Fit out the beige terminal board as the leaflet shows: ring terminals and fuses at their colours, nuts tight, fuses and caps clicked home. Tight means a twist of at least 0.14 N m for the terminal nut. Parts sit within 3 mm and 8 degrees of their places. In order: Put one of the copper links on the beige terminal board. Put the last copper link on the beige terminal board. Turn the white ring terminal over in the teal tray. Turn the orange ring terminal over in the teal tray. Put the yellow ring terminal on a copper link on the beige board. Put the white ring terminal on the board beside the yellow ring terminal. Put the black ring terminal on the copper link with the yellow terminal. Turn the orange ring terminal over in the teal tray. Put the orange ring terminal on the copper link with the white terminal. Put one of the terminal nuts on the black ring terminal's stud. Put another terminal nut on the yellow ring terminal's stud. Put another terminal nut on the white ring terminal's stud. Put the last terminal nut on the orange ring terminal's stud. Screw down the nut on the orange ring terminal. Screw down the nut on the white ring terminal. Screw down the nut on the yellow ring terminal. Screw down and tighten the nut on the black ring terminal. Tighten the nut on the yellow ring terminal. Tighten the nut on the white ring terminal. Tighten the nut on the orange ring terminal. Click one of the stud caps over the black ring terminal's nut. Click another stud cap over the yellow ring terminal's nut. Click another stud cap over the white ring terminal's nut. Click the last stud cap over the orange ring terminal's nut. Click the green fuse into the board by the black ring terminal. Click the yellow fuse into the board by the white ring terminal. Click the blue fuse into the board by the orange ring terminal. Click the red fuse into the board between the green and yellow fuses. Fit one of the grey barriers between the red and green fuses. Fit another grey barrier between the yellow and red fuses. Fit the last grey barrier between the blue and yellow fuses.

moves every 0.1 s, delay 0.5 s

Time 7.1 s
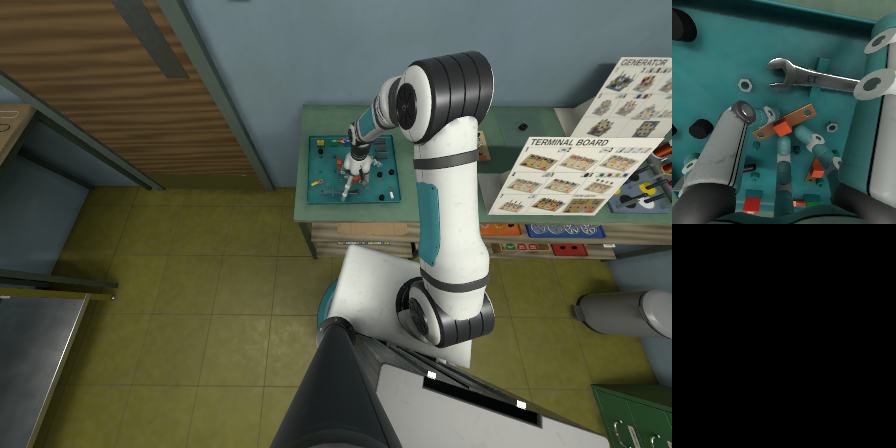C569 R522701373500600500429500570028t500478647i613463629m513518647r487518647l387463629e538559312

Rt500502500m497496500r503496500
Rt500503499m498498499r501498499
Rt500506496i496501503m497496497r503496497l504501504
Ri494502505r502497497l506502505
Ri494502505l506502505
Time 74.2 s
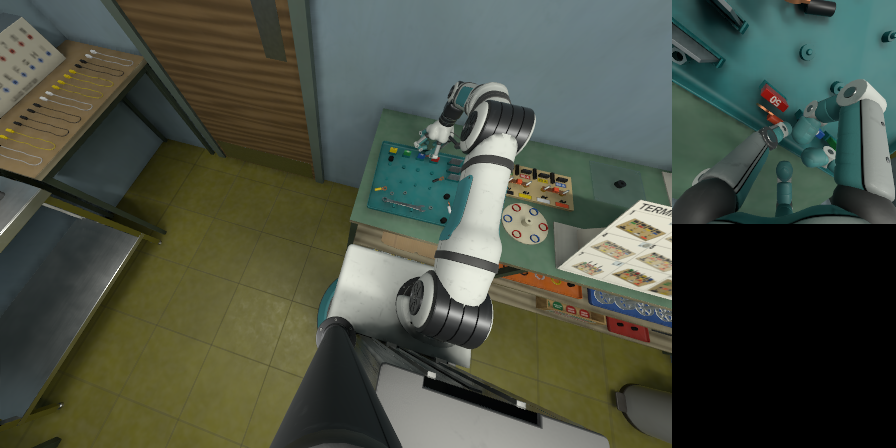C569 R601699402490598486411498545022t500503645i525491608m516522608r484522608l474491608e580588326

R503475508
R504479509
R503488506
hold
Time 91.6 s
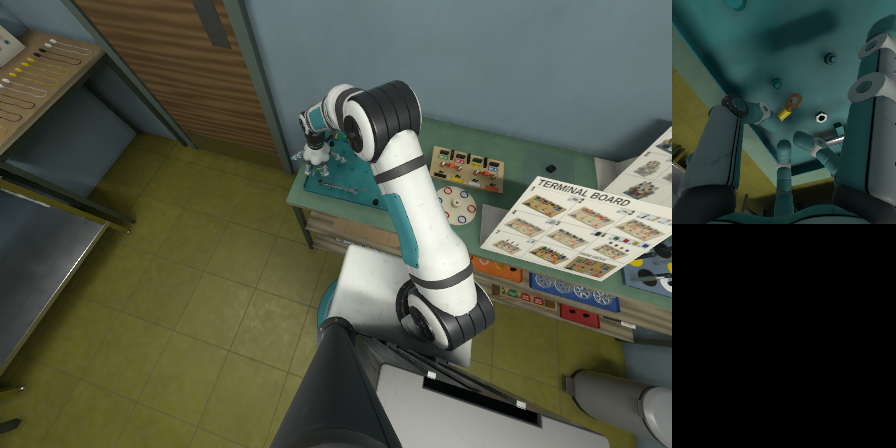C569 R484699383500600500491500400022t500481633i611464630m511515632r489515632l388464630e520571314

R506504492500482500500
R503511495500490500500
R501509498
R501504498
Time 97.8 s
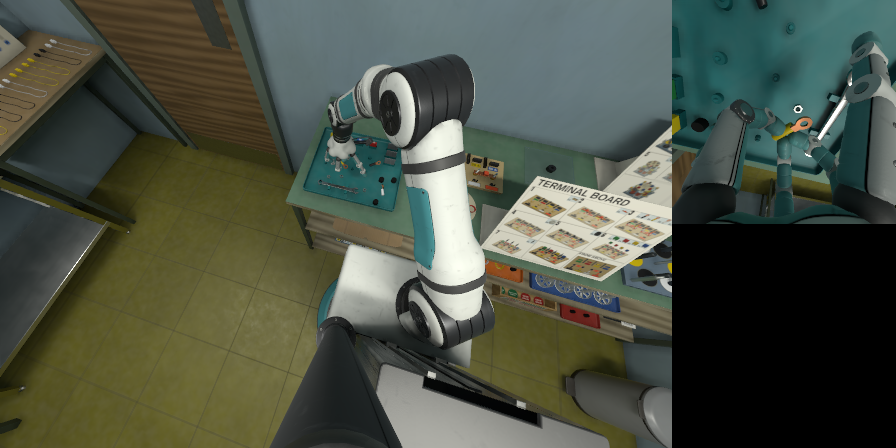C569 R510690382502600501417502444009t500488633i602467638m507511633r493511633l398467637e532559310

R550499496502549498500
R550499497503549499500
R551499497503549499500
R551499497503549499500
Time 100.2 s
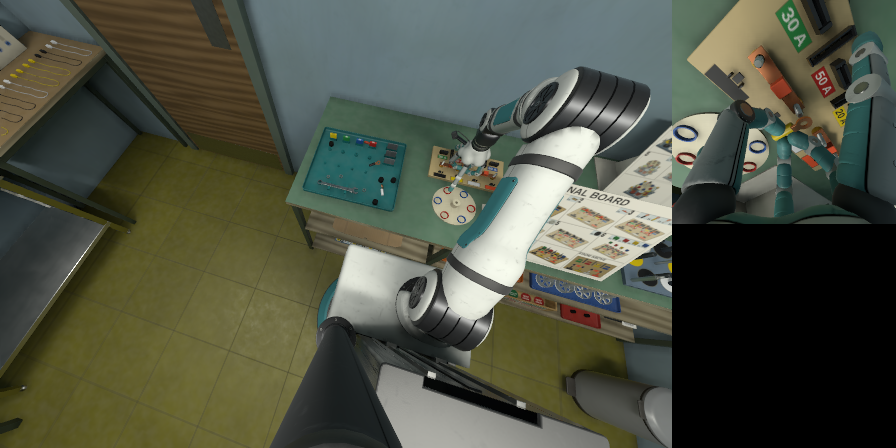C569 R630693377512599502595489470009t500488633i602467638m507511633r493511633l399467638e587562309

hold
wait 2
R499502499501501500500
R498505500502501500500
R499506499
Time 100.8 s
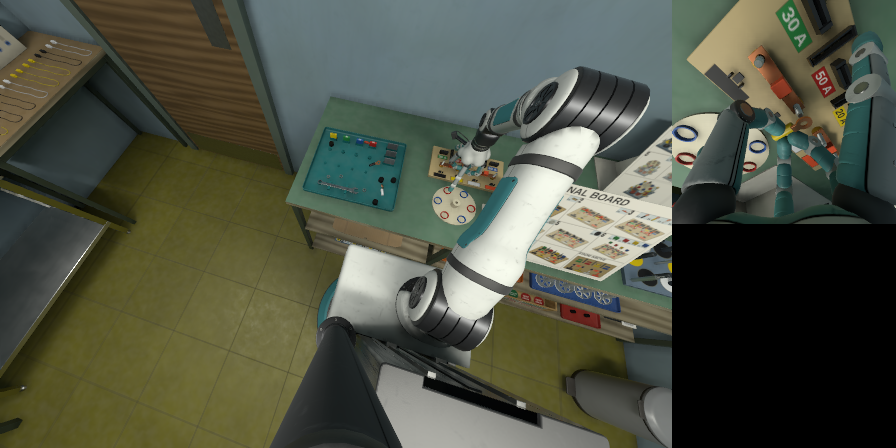C569 R630693377512599502595489470009t500488633i602467638m507511633r493511633l399467638e587562309

R500505499
R500505499r502496497
R500504499
R500503499
R500503499
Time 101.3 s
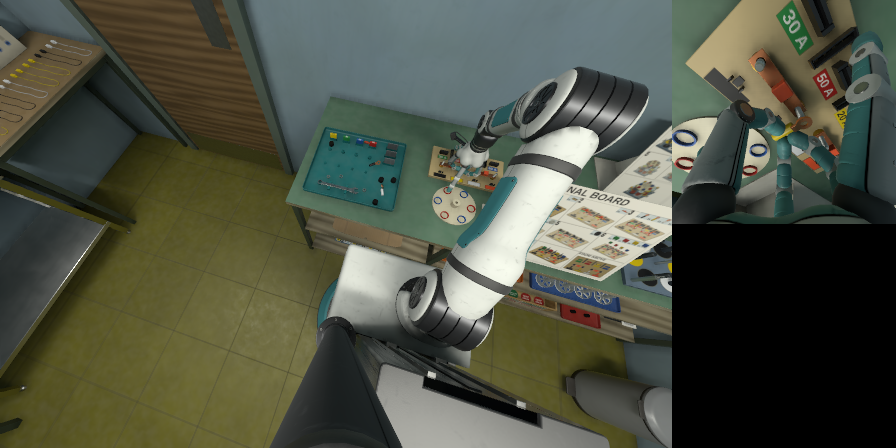C569 R629695377512599503595489469009t500488633i602467638m507511633r493511633l399467638e587563309

R500503499
hold
hold
hold
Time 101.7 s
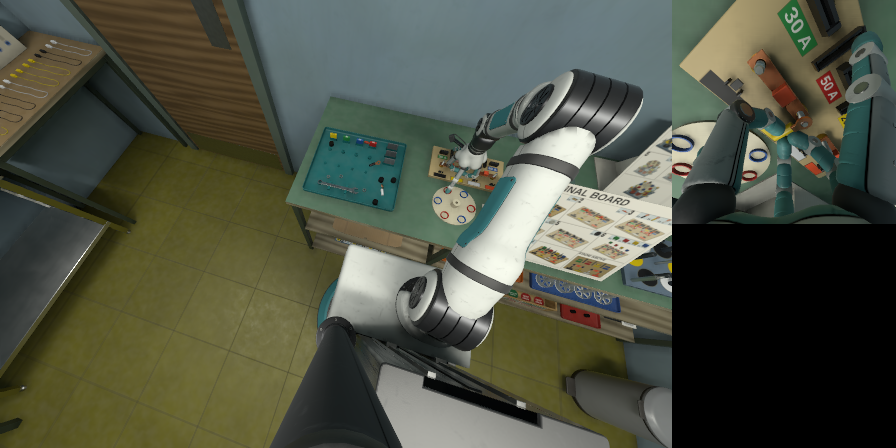C569 R629697377512599503595489469009t500488633i602467638m507511633r493511633l399467638e588564310

Rt500501499m499499499r501498498
Rt500500501m500499500r500499500
Rt500499500m500501500r500501500
Rt500499500m501501500r499501500
Rt500499500m501501500r499501500
Rt500498500i501500499m501502500r499502500l499500499
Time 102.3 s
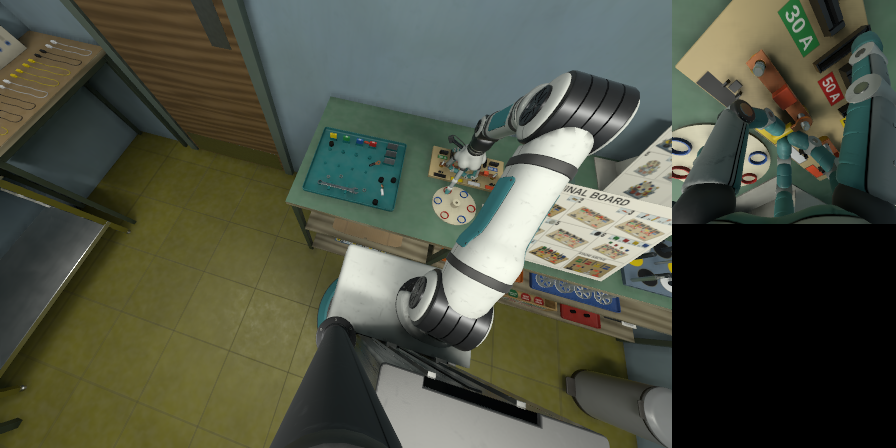C569 R629698377512599503595489469009t500488633i602467638m507511633r493511633l399467638e588565310

Rt500496499i506498496m502502499r498502499l494498495
Rt500497499i508497494l491497493
Rt500498500i508497493l492497493
Rl494498495
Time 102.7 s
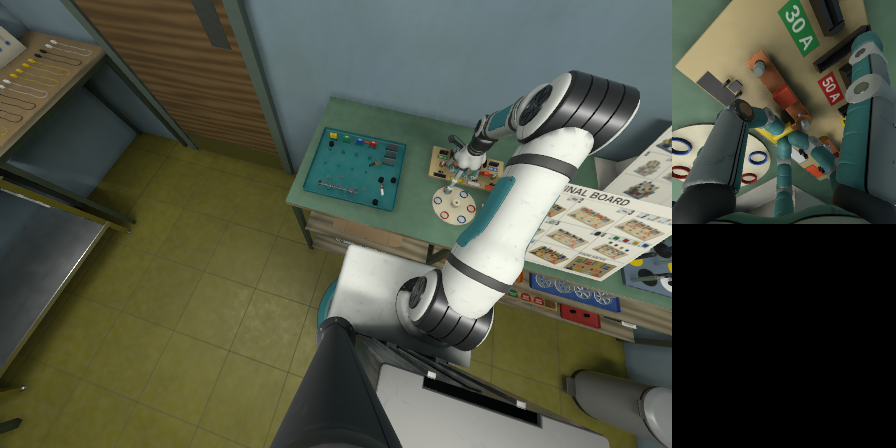C569 R629698377512599503595489469011t500487633i602467638m507511634r492511634l399467638e588565310

Ri503499497
Ri502500498l497499498
hold
Ri503499498
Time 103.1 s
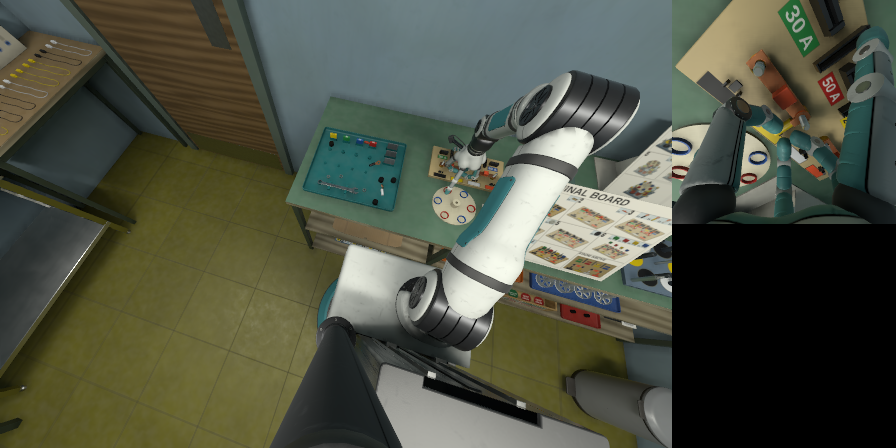C569 R629698377512599503595489469016t500484632i607465634m509513633r491513633l394465635e588565310

Ri505498495
R498494499500498501500t500497500i504499496m502502500r499502500
R495484498499494501500i503499497
R485481496498483500500t500498500
R471488494496466500500
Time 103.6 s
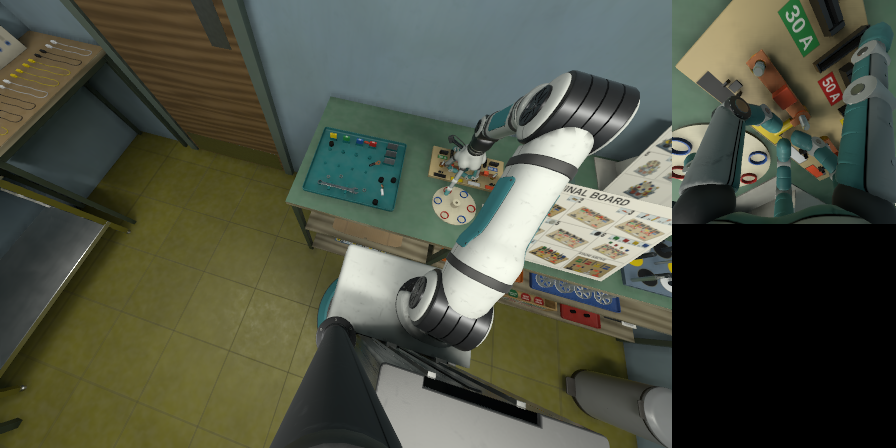C569 R629698377512599503595489469017t500484633i608465634m510513633r490513633l387463629e588565310

R462496492495455500500
R459498492494451501500
R459498491494451501500
R460498492495451501500
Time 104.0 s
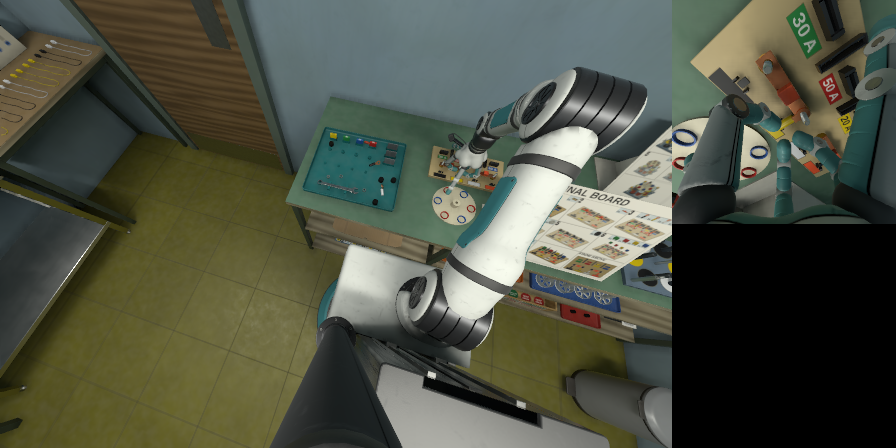C569 R627694377511599503597490476021t500481633i612464630m511515633r489515633l387463629e587563309

R460498491496451501500
R460498491496451502500
R459498491496452502500
R459498492496451501500
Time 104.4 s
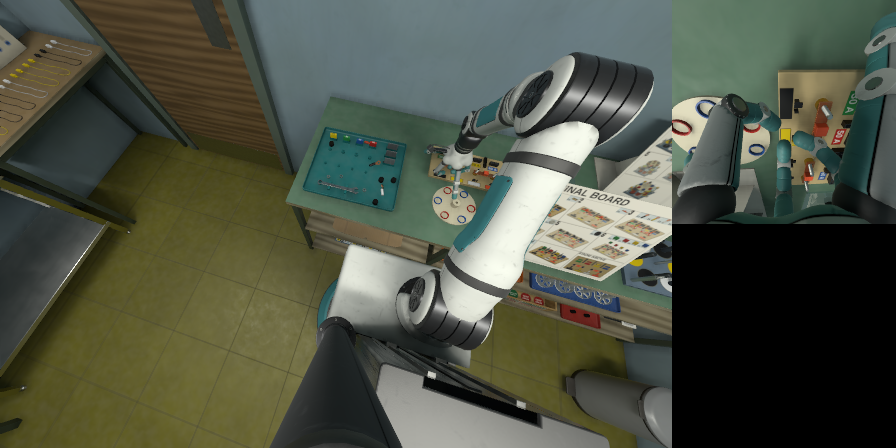C569 R611692374509600502590491542022t500481633i613463629m511515633r489515633l387463629e580557307

R460498492496451501500
R460498491497451502500
R460499491497451502500
R460498491498451502500
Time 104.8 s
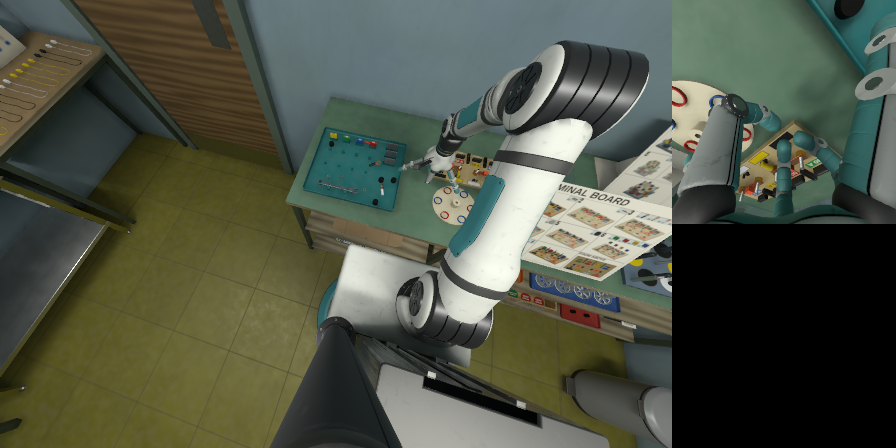C569 R594692371506600502539496592022t500481633i613463629m511515633r489515633l387463629e572552306

R460498491498451502500
R460498491498451502500
R464498492499456502500
R472498494499465502500
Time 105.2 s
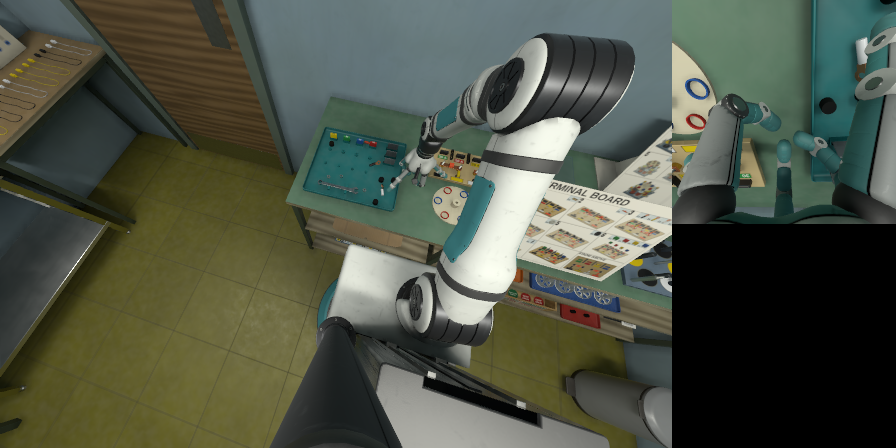C569 R576692367504600501467501595022t500481633i613463629m511515633r489515633l387463629e565549304

R482499495499478502500
R493499497500490501500
hold
R501499499
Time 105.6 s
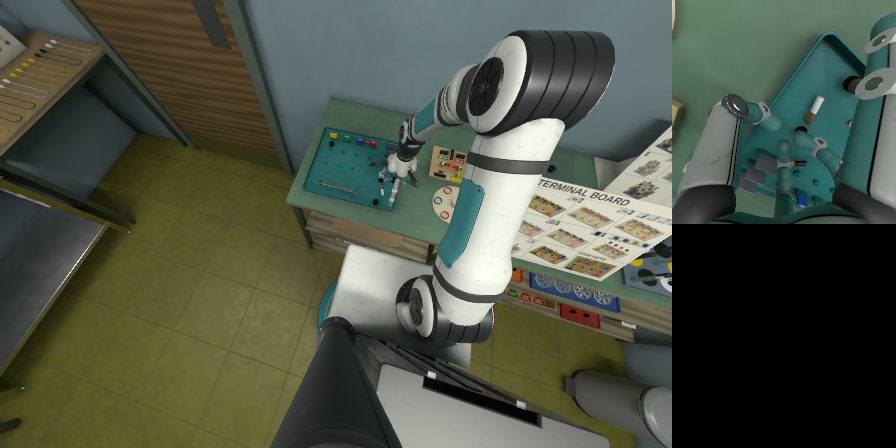C569 R558691364502600500413502549022t500481633i613463629m511515633r489515633l387463629e557547303

hold
hold
hold
R501499499
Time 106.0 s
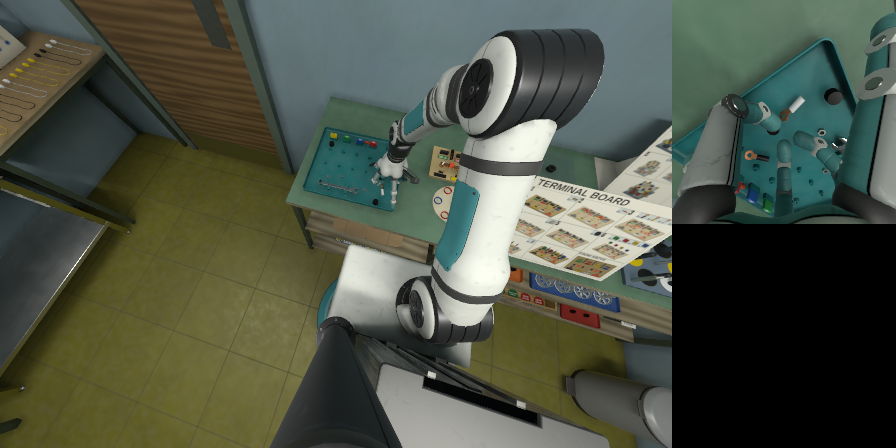C569 R552691363501600500403501522022t500481633i613463629m511515633r489515633l387463629e553547302

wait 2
R495506494
R489514490500500501500
R486519488
R488520489
R493518492
R498514496
R500508499
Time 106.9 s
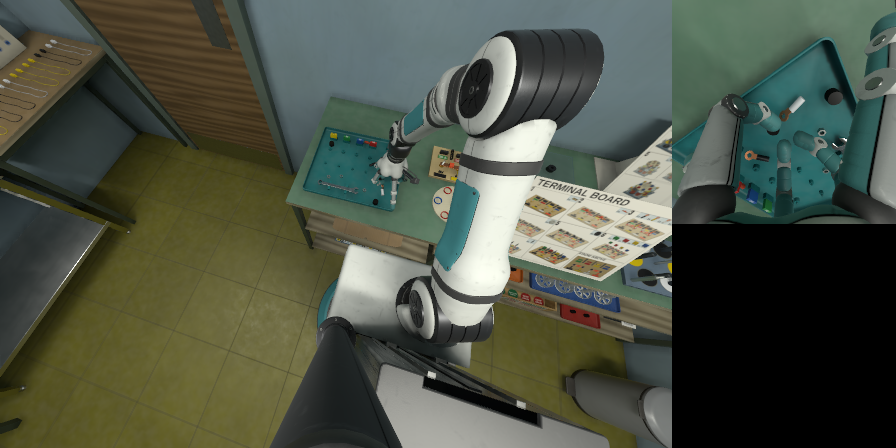C569 R551692362501600500403501523022t500481633i613463629m511515633r489515633l387463629e553547302

R500503499
R498500499
R496500499
R496500499
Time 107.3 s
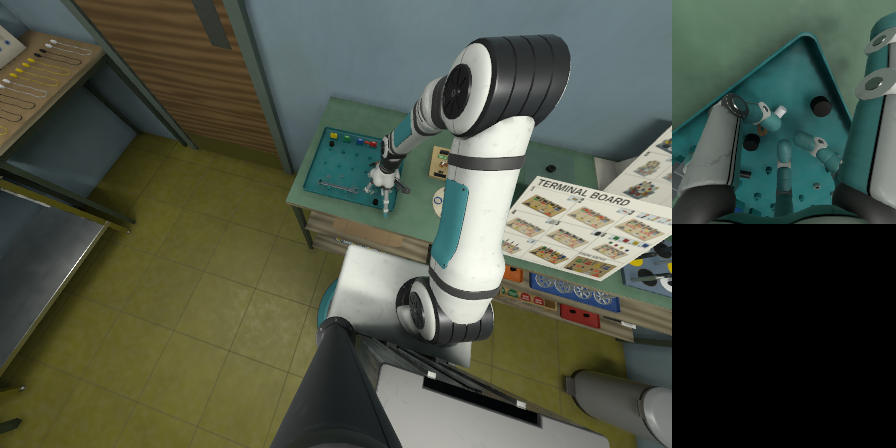C569 R546701358500600499403500523022t500481633i613463629m511515633r489515633l387463629e550550306

R496500498
Rt500498502
R500499499
R501497499
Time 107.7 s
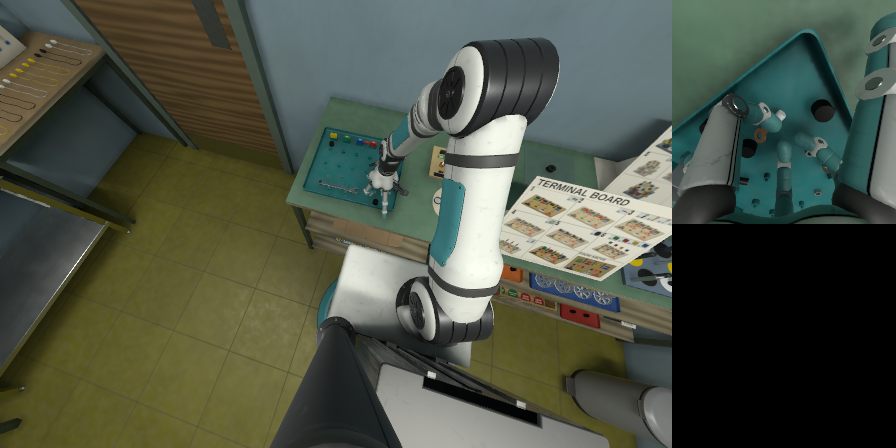C569 R545703358500600500403500523022t500482632i613463629m511515633r489515633l387463629e550552308

R501495499
R501493499
R502491499t500501500
R509492501501495500500t500501499
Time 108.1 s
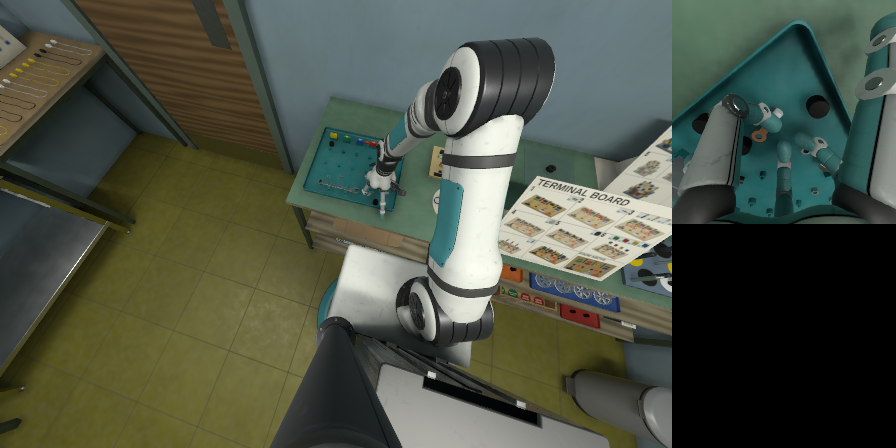C569 R544703358500600500403500523021t500482632i613463629m511515633r489515633l387463629e549552308

R516495502500491500500
R513497502500494500500
hold
R501499499
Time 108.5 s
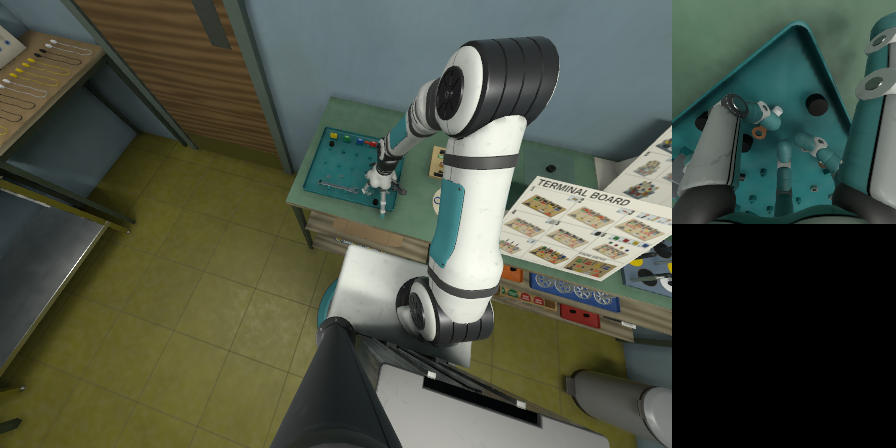C569 R544701358500600499403500523023t500480633i613463629m511515633r489515633l387463629e549551306

hold
R500500498
R500506495500499500500
R499511492
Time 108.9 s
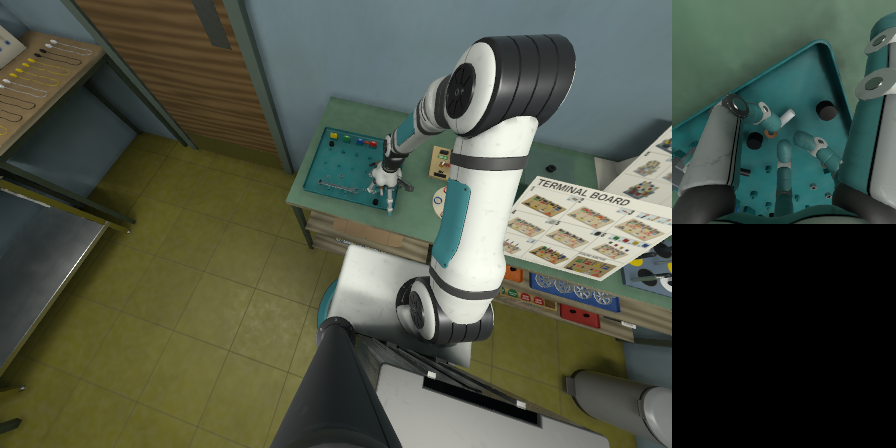C569 R548699359500600500401500515022t500481633i613463629m511515633r489515633l387463629e551550306

R499512494
R500509497
R500505499
R501501499
hold
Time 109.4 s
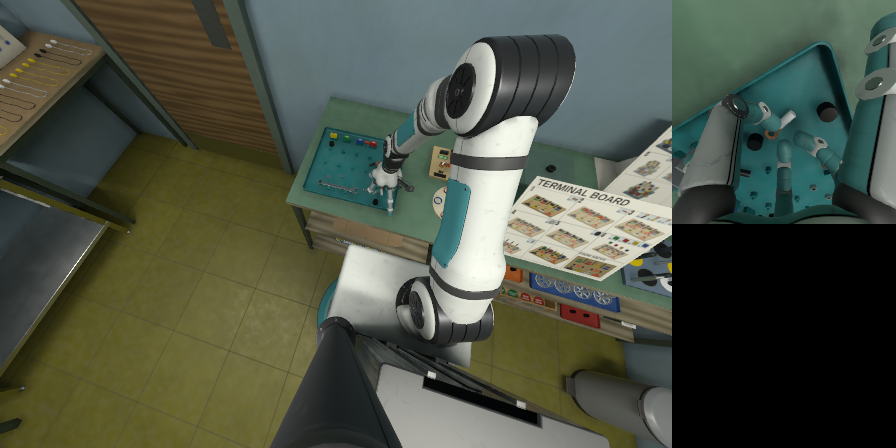C569 R548700358500600500401500514022t500481632i613463629m511515633r489515633l387463629e551550306

hold
R500499499t500502500m499499500r501498500
Rt500505500m497496500r503496500
Rr503496500
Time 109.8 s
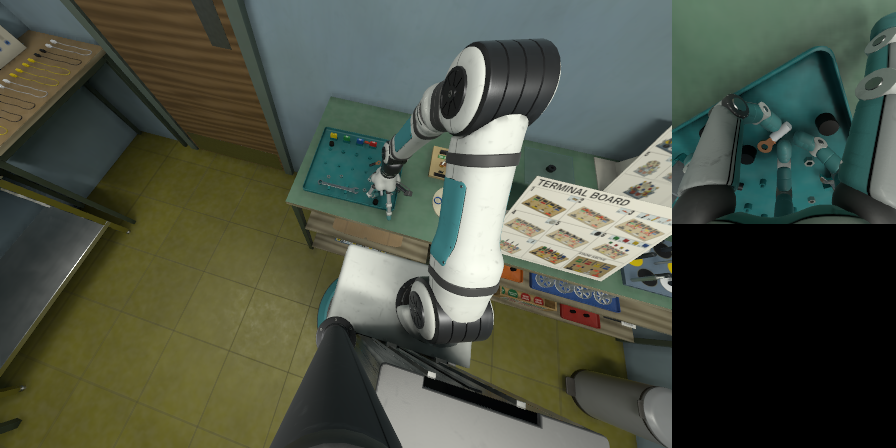C569 R548705357500600500401500514022t500481632i613463629m511515633r489515633l387463629e551552308

Rt500505500m497496500r503496500
Rt500505500m497496500r503496500
Rt500505500m497496500r503496500
Rt500499500m497496500r500500499
Rt500502498i499500501m499498498r501498497
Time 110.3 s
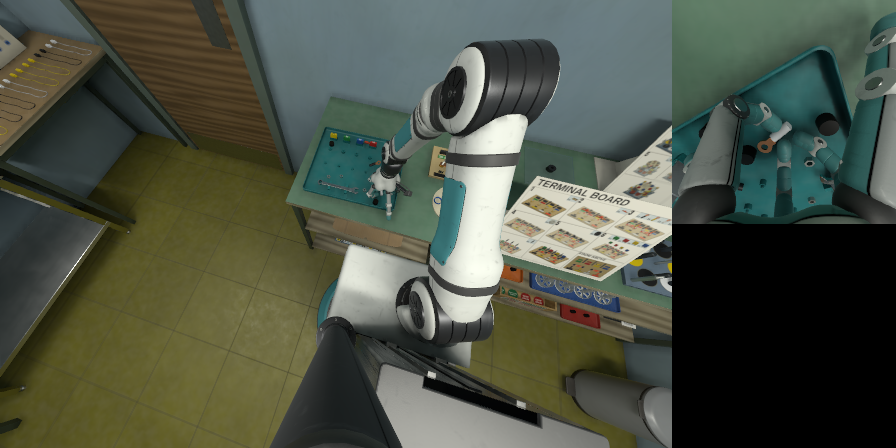C569 R548705357500600500401500514019t500483633i613463629m511514633r490514633l387463629e551552308

Ri495502504m499498497r502497497l503501503
Ri494502505m499499497l504502504
Ri494502505m499499498r501498499l505502504
Ri496501504l504501503
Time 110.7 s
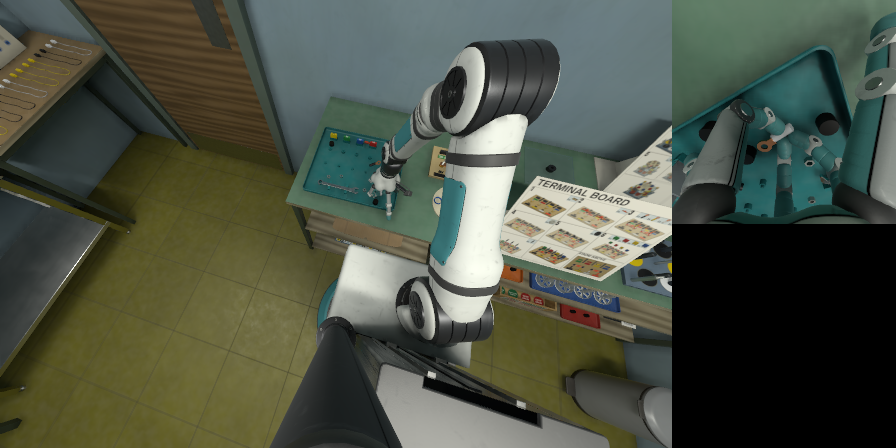C569 R548705357500600500401500514009t500488633i613463629m508510634r493511634l387463629e551552308

Ri496501503
R501498499i496501503r501497498l505502504
R501492499i499501501m499498498l505502504
R501484499i498501501
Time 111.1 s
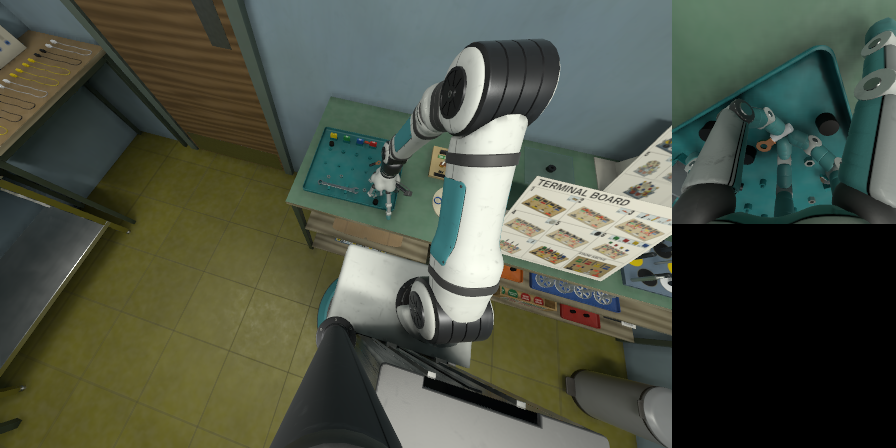C569 R548705357500600500401500514009t500488633i609465632m507510633r493511633l389464631e551552308

R500477499
R500475499
R500483499
R501494499
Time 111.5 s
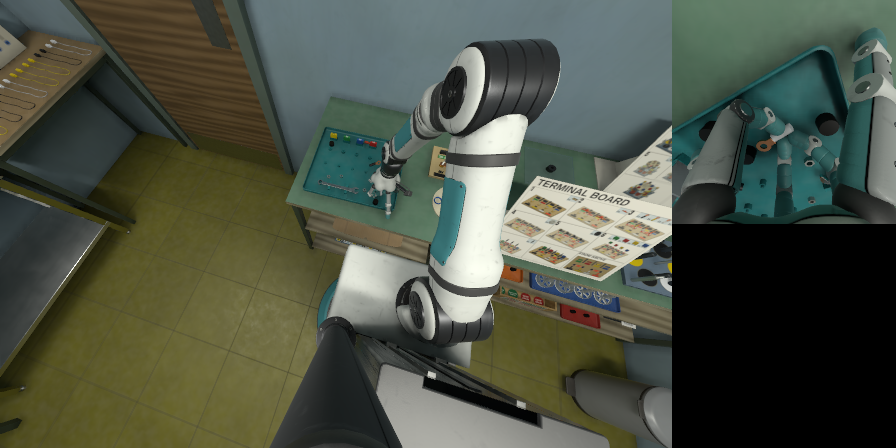C569 R548705357500600500401500514009t500488633i603466637m507510633r493511633l394465635e551552308

hold
hold
R517493501
R534488504501501500500
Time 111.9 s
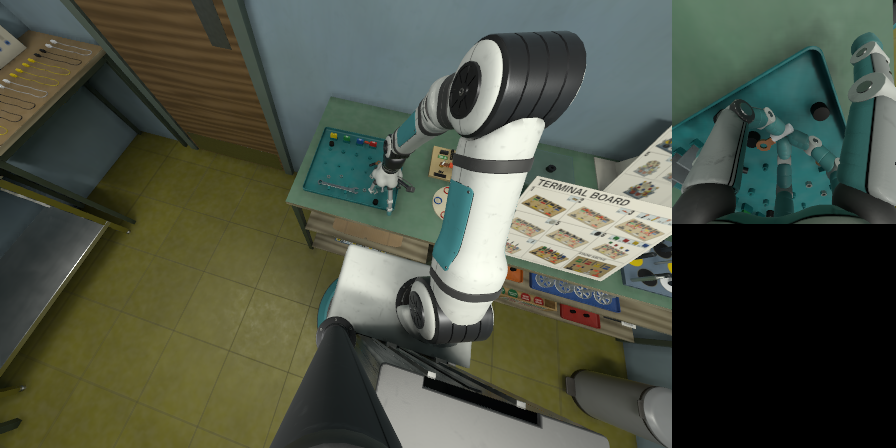C569 R548696357500600500401500514009t500488633i601467638m507510633r493511633l398467638e551547303

R550485507501503500500
R559485508501503499500
R564489509501503498500
R565494509501503498500
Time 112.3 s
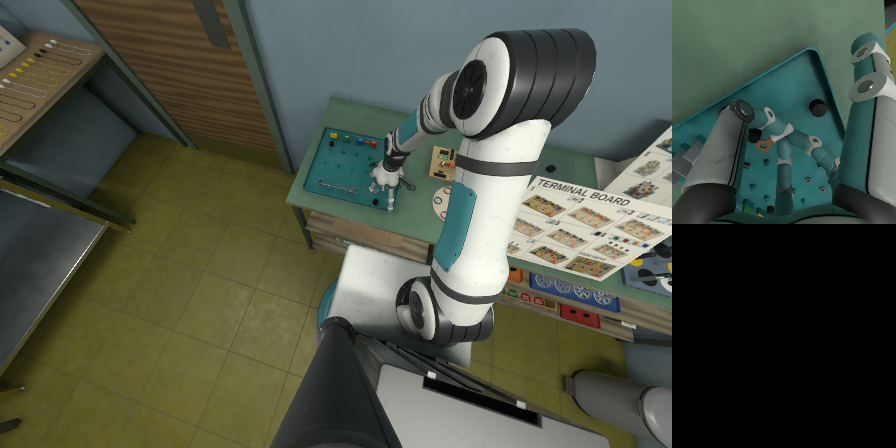C569 R548695357500600500401500514009t500488633i601467638m507510633r493511633l398467638e551547302

R565498509501504499500m500497499
R565499510501504499500
R565499509501503498500
R565499509501503498500
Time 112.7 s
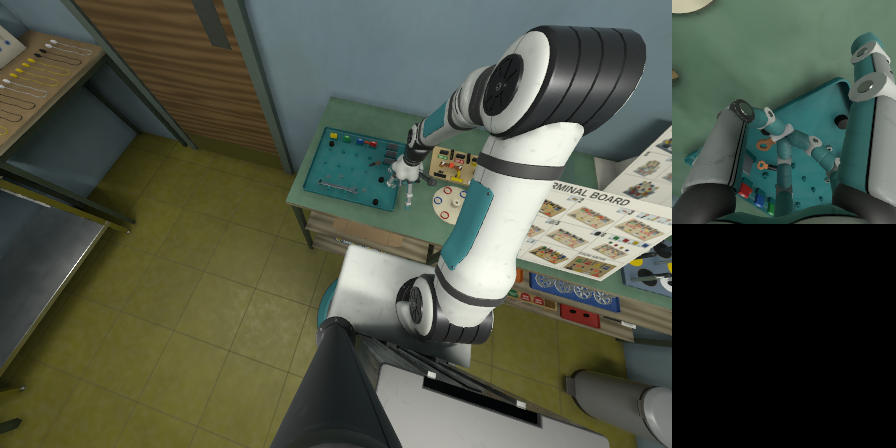C569 R567690360500600501401500517009t500488633i601467638m507510633r493511633l398467638e561545299

R565501509501503498500
R565503509501503498500
R564506509501503498500
R560509508501503499500
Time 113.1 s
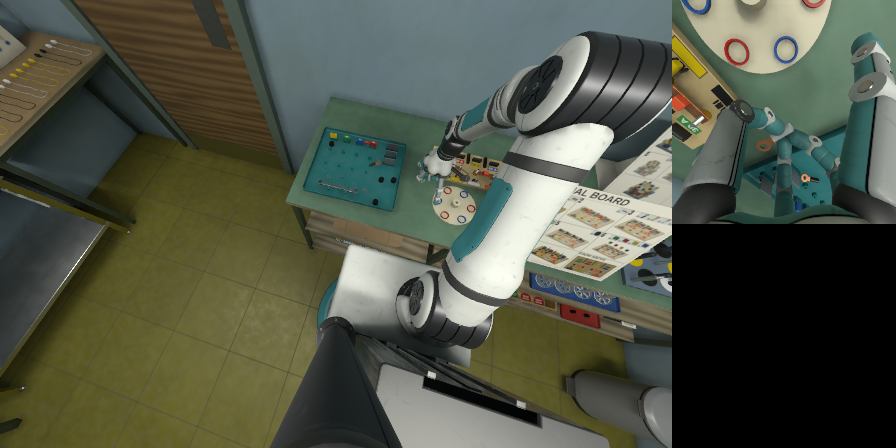C569 R595688364501600502403501522009t500488633i601467638m508510633r493511633l398467638e573548300

R548510507501503499500
R534507505
R517503502
hold
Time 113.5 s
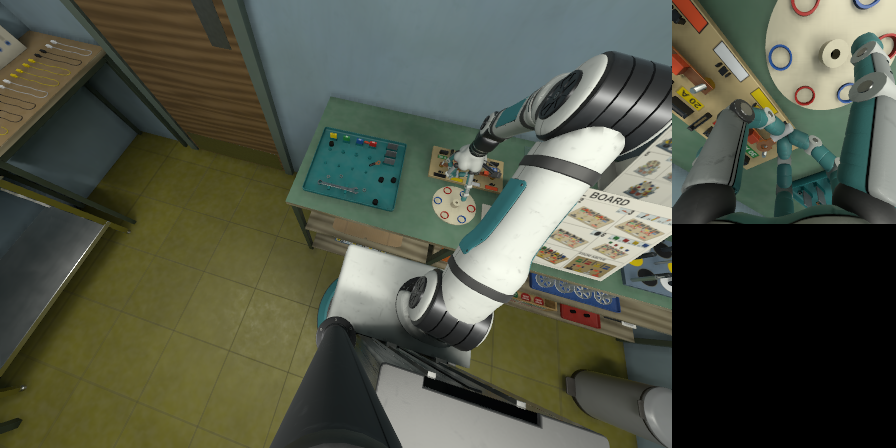C569 R623689369503600503404502527009t500488633i601467638m508510633r493511633l398467638e586555303

hold
hold
hold
hold
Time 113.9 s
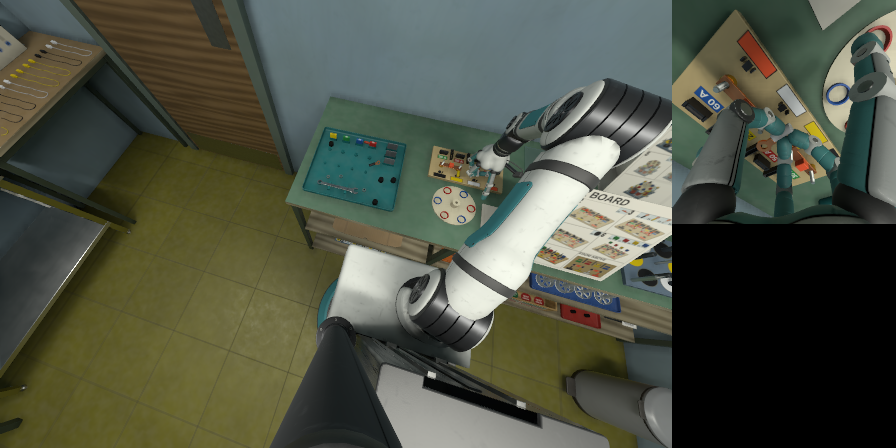C569 R644693372504600503405503530009t500488633i601467638m508510633r493511633l398467638e596565305

hold
R499499499r500496498
hold
hold
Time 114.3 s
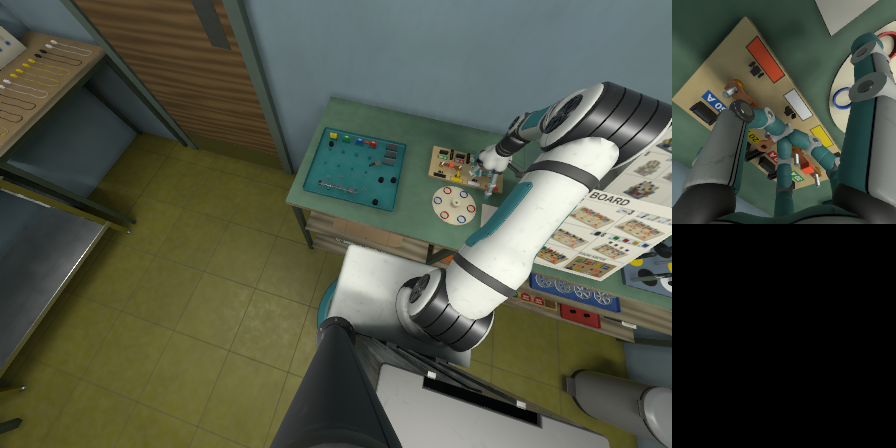C569 R645693372505600504405503530009t500488633i601467638m508510633r493511633l398467638e597566305

hold
R500503498500501501500
R500506497500502502500
R500507497
R500505499
R500504499
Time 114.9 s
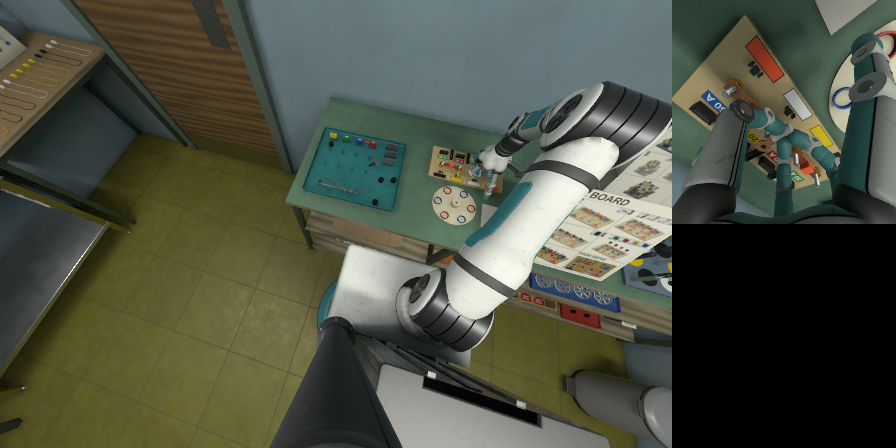C569 R645693372505600504405503530009t500488633i601467638m508510633r493510633l398467638e597565305

R499504499
R499504499
R500504499
R500503499
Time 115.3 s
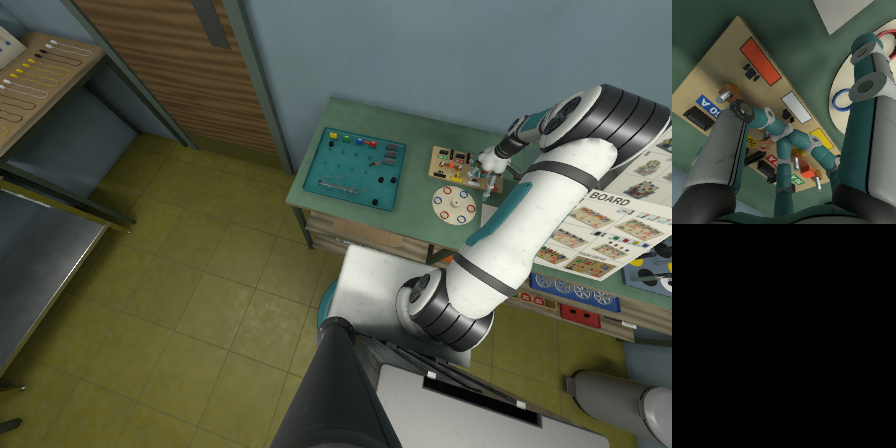C569 R645696371503600504405502532009t500488633i601467638m508510633r492510633l398467638e598567306

R500502499
hold
hold
hold
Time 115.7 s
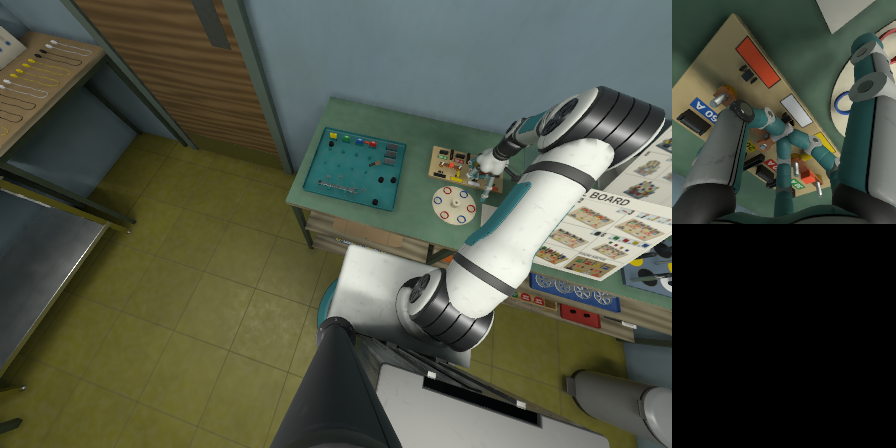C569 R645698371503600504405501532009t500488633i601467638m508510633r492510633l398467638e598568307

Rt500501500m500499499r500498499
Rt500499500m500499500r500499500
Rm500501500r500501500
R500500499m501501500r499501500
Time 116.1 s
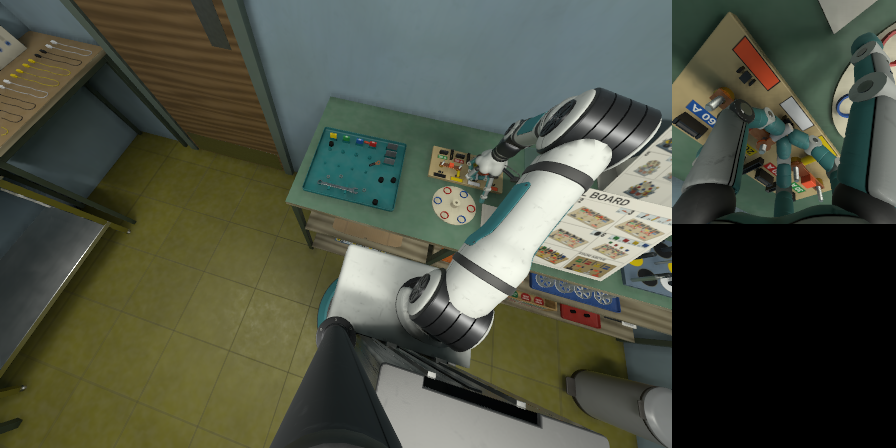C569 R645699371503600504405502532009t500488633i601467638m508510633r492510633l398467638e598569307

Rt500499500
Rt500498500i502499499m502502500r498502500l498499499
Rt500497500i507498495m502503500r498503500l494498495
Ri508497494m501502499r499502499l493498494
Ri507498494l496499496
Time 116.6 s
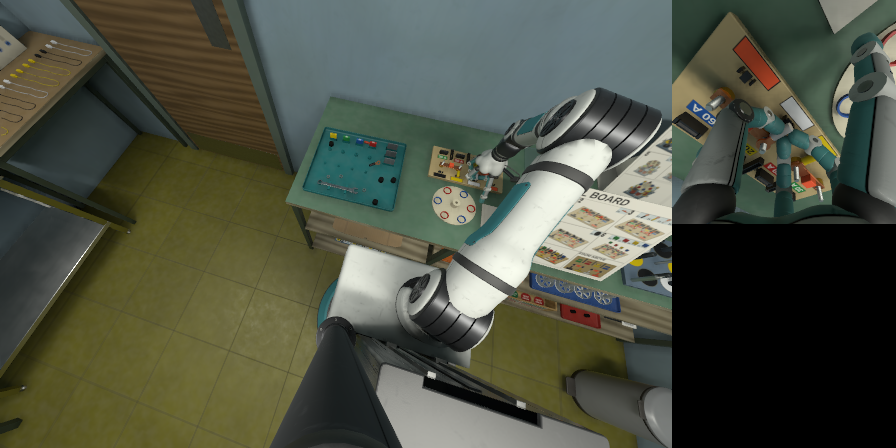C569 R645699371503600504405502532010t500487633i601467638m508510634r492510633l398467638e598569307

Ri505498495l492497493
hold
Ri503499498
Rl497499497
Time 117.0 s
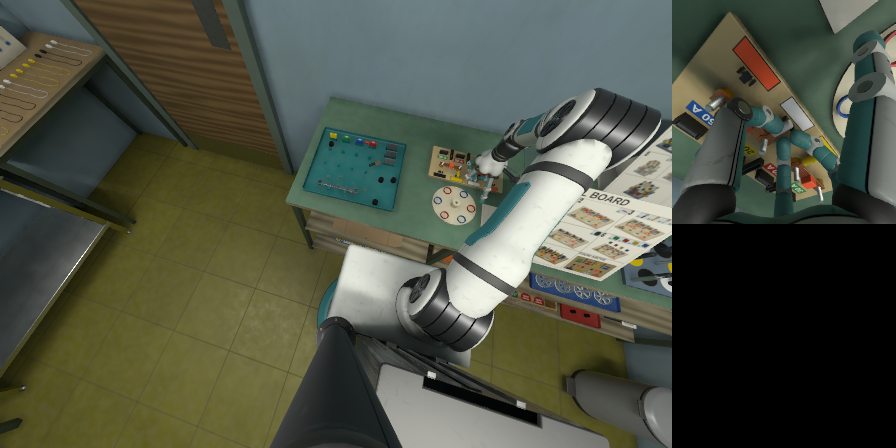C569 R645699371503600504405502532015t500485633i604466636m509512633r491512633l395466636e599569307

hold
hold
R497488500500499500500t500497500m501502500r498502500l498500498
R491478501500497500500
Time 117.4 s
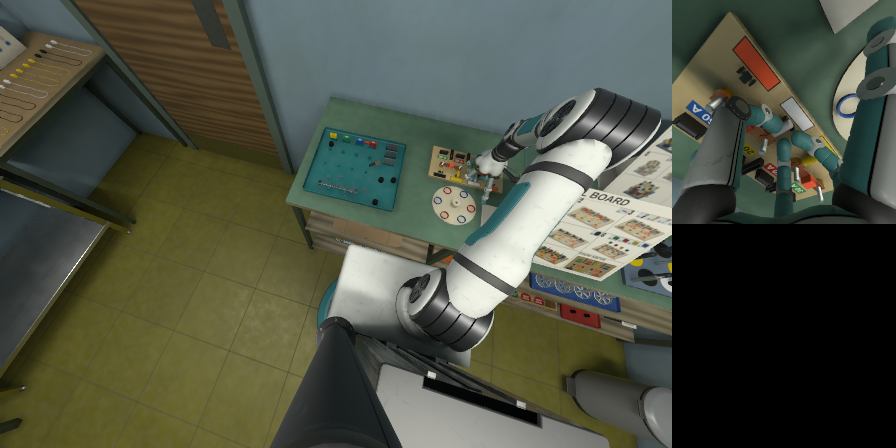C569 R645699371503600504405502532017t500484633i611464630m510513632r490513632l389464631e599569307

R473479505500491500500m501502500l497499497
R454489508499484500500
R443494511499480500500
R440495512499479500500
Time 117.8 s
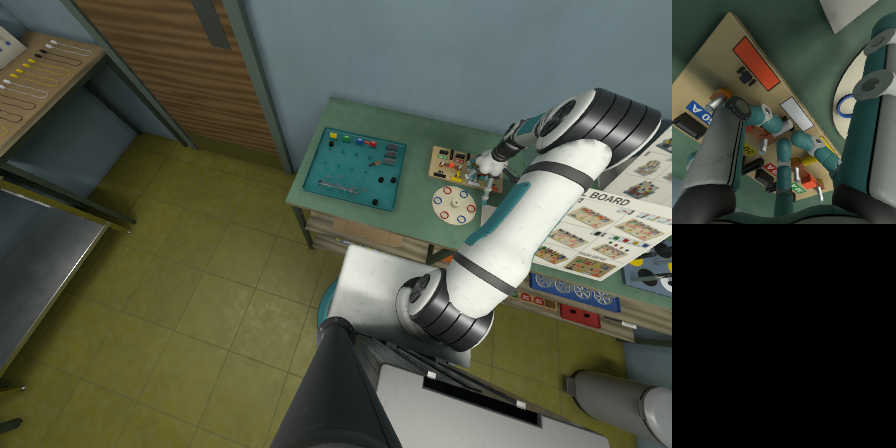C569 R645699371503600504405502532017t500484633i613463629m510513632r490513632l389464631e599569307

R440496512499479500500
R440498511499479500500
R441498511499479500500
R440499512499479500500
